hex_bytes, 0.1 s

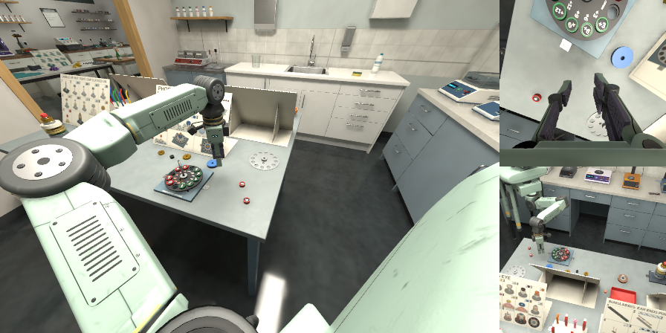R -118 385 505, -1 100 1, -18 -1 98, 38. Base. Head -34 40. Camera 493, 0 64 76, 100 0 0

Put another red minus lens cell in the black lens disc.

72076587A800800800AE7800800800800800
